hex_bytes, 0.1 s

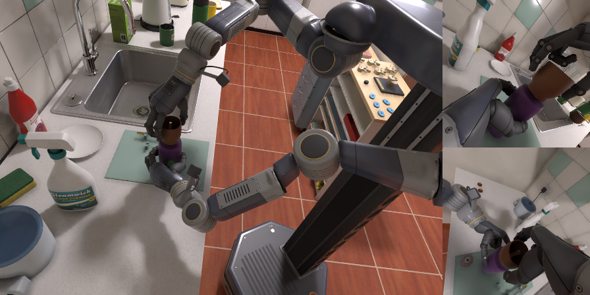R -62 526 532, 2 100 0, -70 1 -71, 69, tips 15 5 124, 24 89 125, 6 89 125, -10 40 66, -21 39 60. L -61 627 528, 8 24 97, 100 -1 -8, 58, tips 15 -10 124, 24 -83 125, 6 -83 125, -10 -43 56, -22 -42 51. Base. Camera 720, 11 73 67, 99 -14 0

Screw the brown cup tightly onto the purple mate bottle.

7F58037FD8147E864B4818008008008008008008008008008008008008008008008008008008008008008D2800800800800800800800800800800800800800800800800800800
